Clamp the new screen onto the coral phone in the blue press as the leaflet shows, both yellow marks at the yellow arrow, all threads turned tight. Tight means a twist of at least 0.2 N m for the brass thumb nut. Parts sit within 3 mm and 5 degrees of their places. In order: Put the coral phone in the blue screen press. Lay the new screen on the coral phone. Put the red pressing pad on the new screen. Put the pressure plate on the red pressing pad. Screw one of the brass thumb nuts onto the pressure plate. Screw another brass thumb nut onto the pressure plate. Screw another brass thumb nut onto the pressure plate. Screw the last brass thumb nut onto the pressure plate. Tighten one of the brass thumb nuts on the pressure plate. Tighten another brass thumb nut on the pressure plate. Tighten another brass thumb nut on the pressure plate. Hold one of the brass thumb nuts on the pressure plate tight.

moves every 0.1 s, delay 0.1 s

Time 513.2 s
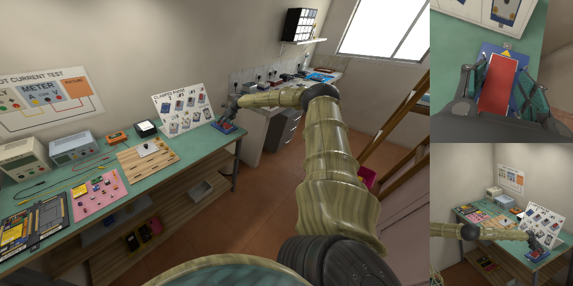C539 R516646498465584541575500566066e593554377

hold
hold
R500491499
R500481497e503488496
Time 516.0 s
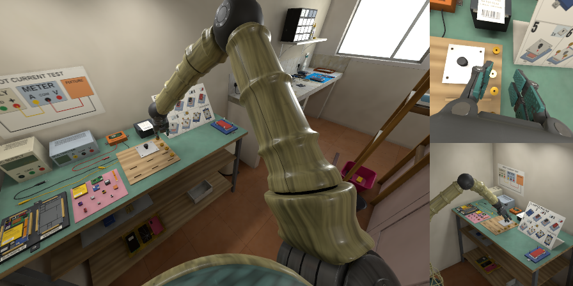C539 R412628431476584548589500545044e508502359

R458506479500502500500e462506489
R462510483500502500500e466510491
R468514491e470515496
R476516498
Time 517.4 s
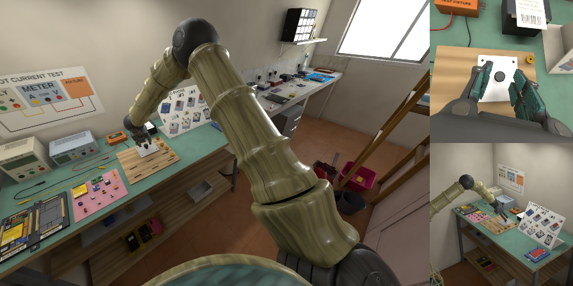C539 R394638427477584549590500543044e488512356

hold
R500500500
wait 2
R498505503500501500500
R496510505
R496513506
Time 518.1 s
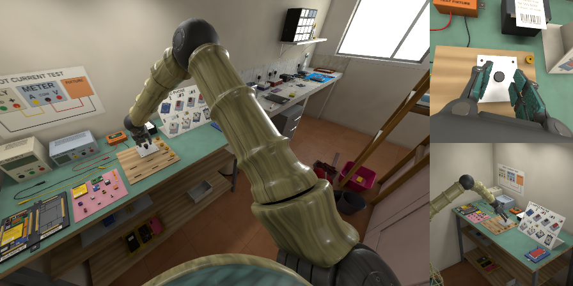C539 R393639428478584549591500542044e487514357

R496512507500501501500
R497511507
R497509505
R498505503
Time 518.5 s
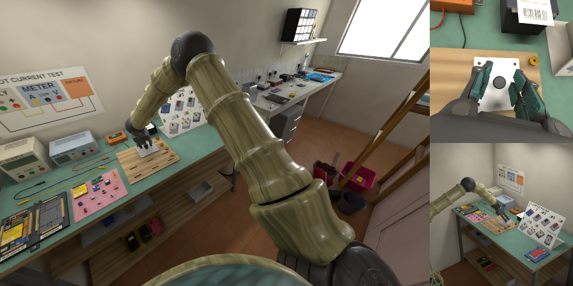C539 R392645431477584549591500541044e485519359

hold
hold
R500499499500500500471
hold
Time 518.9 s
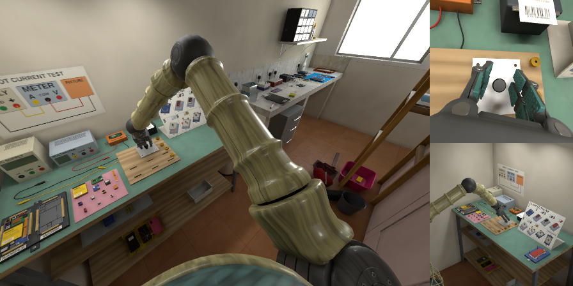C539 R391645431477584549591500541044e485519359

hold
hold
hold
hold
R500491500
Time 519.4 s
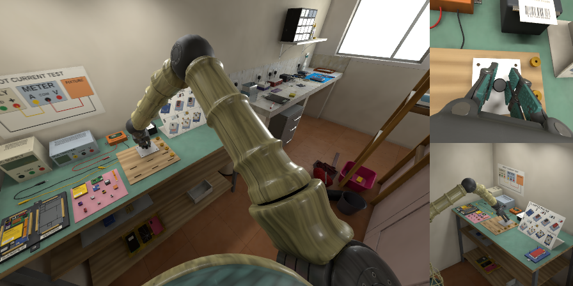C539 R391645431477584549591500541025e485519359

R501482500
R506471502
R513466505e520480499
R525468511
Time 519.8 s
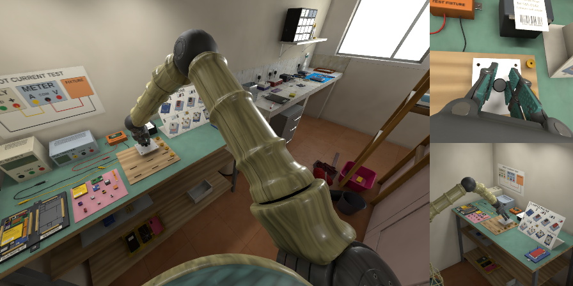C539 R393637432477584549591500541025e491513359

R537475515
R544484518
R548490520
R547495519
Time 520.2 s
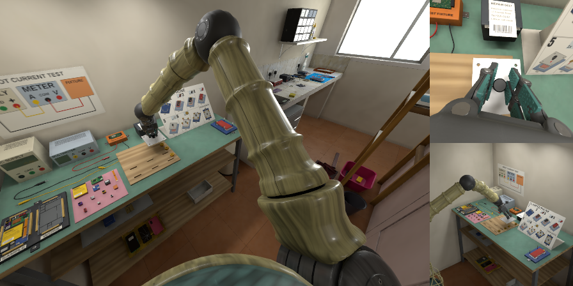C539 R410628439477584549591501541025e508507362

R546496519e535495507
R548498519e535496506
R548499520e537499507
R547499520500499500500e539501508
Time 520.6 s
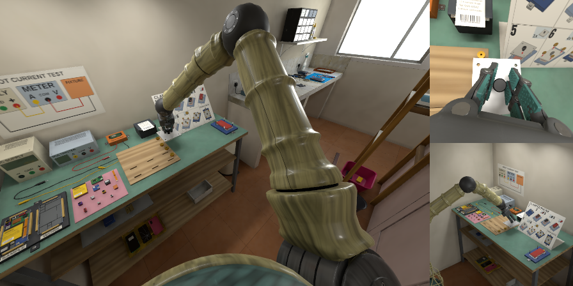C539 R431626448477584549591501541025e525505365

R548499520e540502507
R547498520
R547498521
R546497523
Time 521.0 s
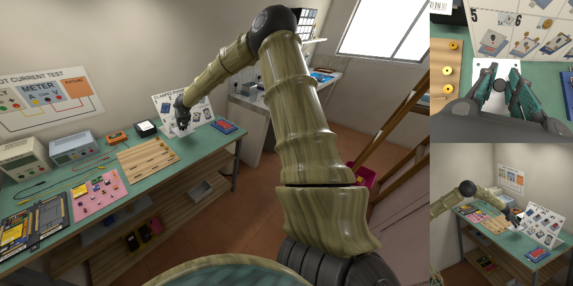C539 R455626458477584549591501542025e543507368

R546497524
R545497524
R545496524
R544496523e536513502
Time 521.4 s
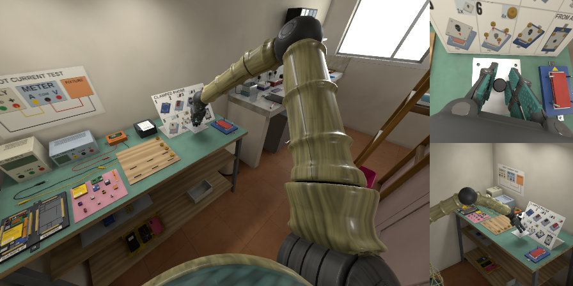C539 R473626468477584549591501542025e562513370

R545497524e535514501
R545497524
R545498524
R543500523
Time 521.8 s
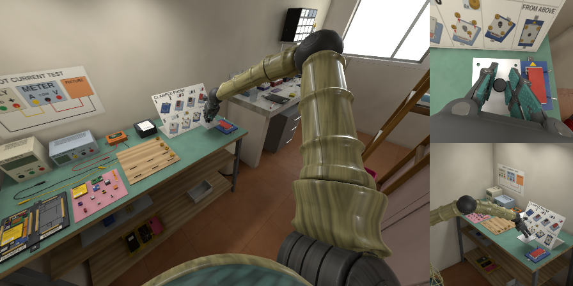C539 R493625479477584548591501542025e578521371

R541501522
R535504518
R527507514500500500500
R516509508
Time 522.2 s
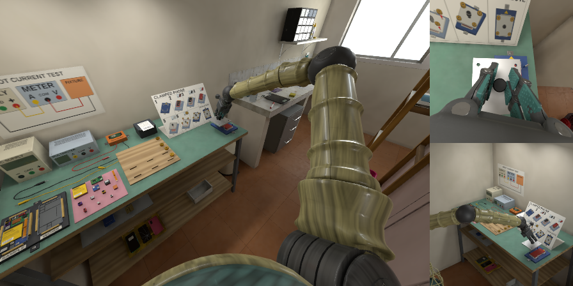C539 R512628489476584548591501542025e588530372

R506509503
R501505500
hold
hold
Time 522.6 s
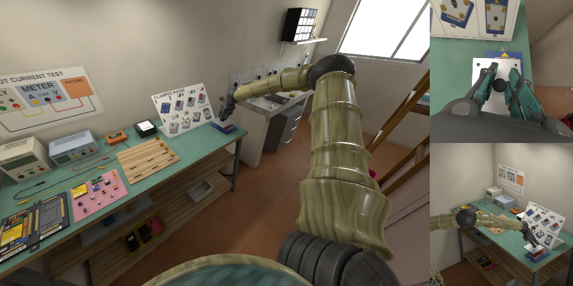C539 R514631490477584548591501542025e589532372

R500498499
hold
hold
R499497498
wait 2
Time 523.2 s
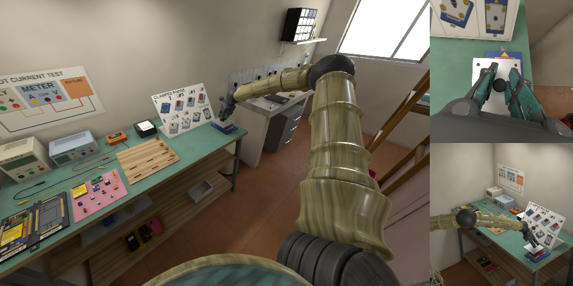C539 R514631490477584548591501542025e589531372

hold
R502500507
R504501514
R504503518
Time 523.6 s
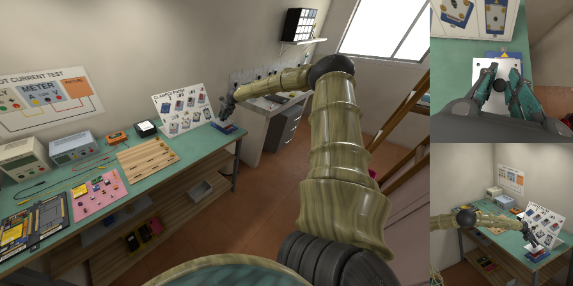C539 R514631492477584548591501542025e588534374

R505504517
R503504511
R501504504500499500500
R500505501
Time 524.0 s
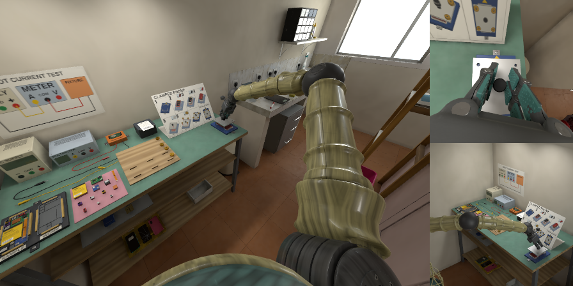C539 R516634498477585548591501542025e586539376

R499505499
R499502499
hold
hold
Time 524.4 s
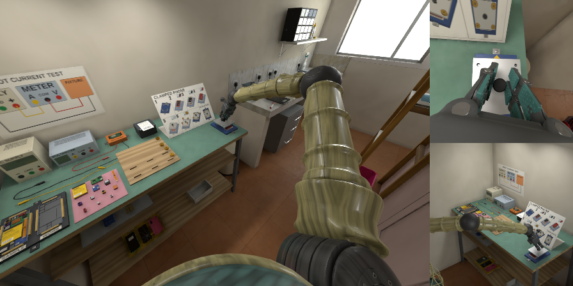C539 R516636499476585548590501543025e586540376

hold
R500504499
R500508498
R499509499
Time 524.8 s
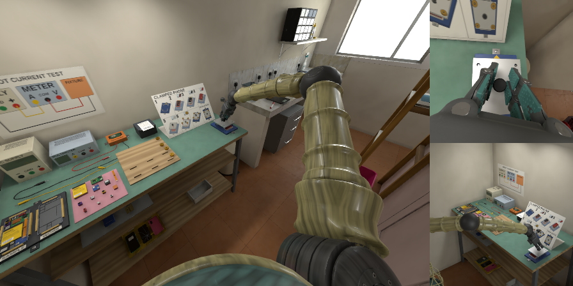C539 R516638499476585548590501543025e586541377

R499507499
hold
R500500499500500500515
hold
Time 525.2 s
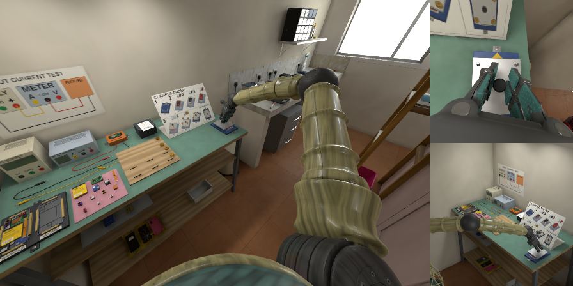C539 R516640499476585548590501543025e585542377

hold
R499500499
hold
hold
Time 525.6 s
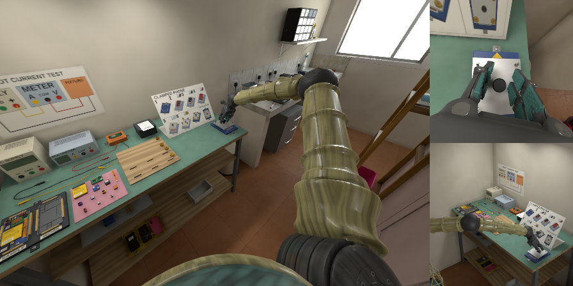C539 R516641499476585548590501543040e585542377

hold
R501491498e499492498
R500482496e502487495
R494476491501498498500
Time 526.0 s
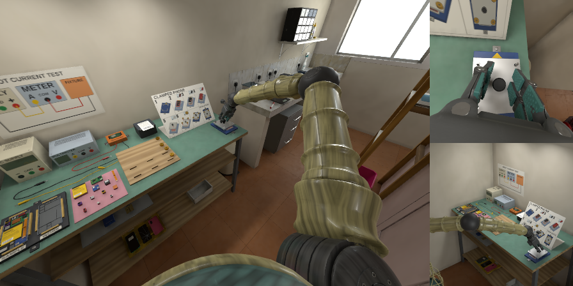C539 R516636498476585548590501543040e586539376

R487478487500495496497
R475482482500488492497
R464488477500482488500
R458493474500477485500
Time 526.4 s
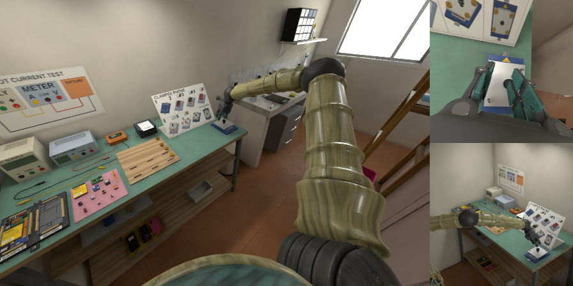C539 R504630489479588544578488562037e583533375

R455496474500473484500
R454500473499471484500
R456502474499471485500
R455502475499471486500
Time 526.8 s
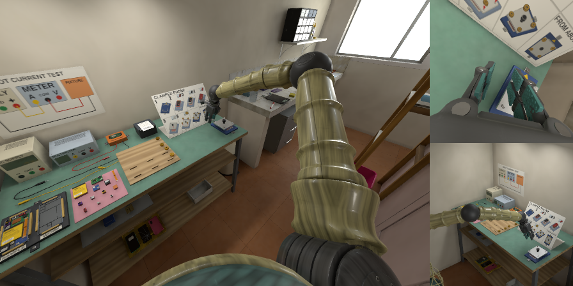C539 R486630479483592536545475586037e572531377

R454501475498471487500e468499506
R454502474498471488500
R455502474498470488500
R456502474497469489500
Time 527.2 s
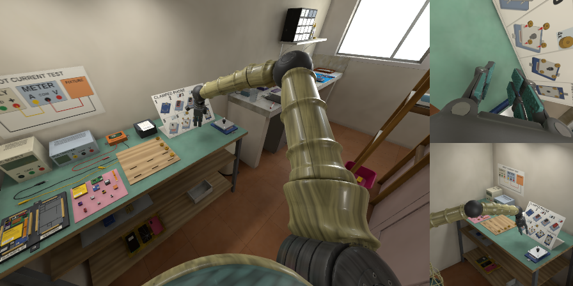C539 R464631466488596525491474596037e558531380

R455502475496470490500
R454502474496469490500
R454502474496469491500
R455502474496469492500
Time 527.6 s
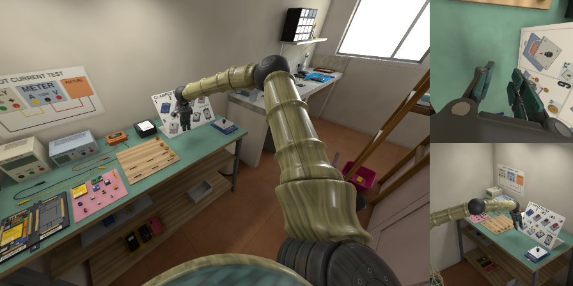C539 R446632456492598516449483584037e543535382

R456503475496469493500
R456506475495469494500e462512501
R456508475495470495500e461514500
R460510478495473496500e463517500
